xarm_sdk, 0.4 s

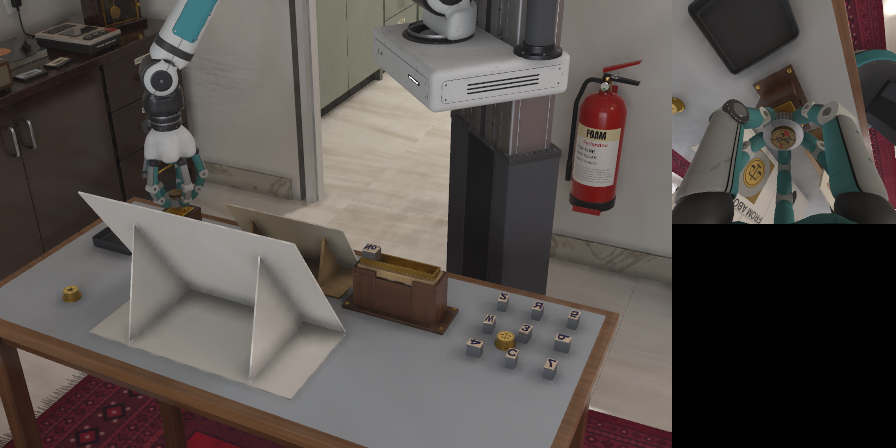R 622 -1 133, 0 1 -100, -81 59 1, 40, tips 0 -29 146, 28 -8 146, 16 22 146, -16 23 146, -28 -9 146. Base. Camera 738 1524 880, -25 -84 -48, -95 30 -3
arm.set_servo_cartesian([621.9, -1.2, 132.9, 179.7, 0.2, -126.0])
arm.set_gripper_position(217)
arm.move_thumb(0.0, -29.3, 146.1)
arm.move_index(27.8, -7.8, 145.6)
arm.move_middle(15.6, 22.5, 145.6)
arm.move_ring(-15.9, 22.8, 146.0)
arm.move_little(-28.0, -8.7, 145.6)
base.move(0.0, 0.0, 0.0)

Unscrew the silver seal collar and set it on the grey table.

arm.set_servo_cartesian([621.3, -2.7, 134.1, 179.8, -0.4, -105.7])
arm.set_gripper_position(232)
arm.move_thumb(0.0, -31.0, 145.5)
arm.move_index(30.1, -8.1, 145.2)
arm.move_middle(17.3, 23.7, 145.6)
arm.move_ring(-15.9, 23.8, 146.1)
arm.move_little(-29.0, -8.7, 145.6)
base.move(-0.1, 0.0, 0.0)
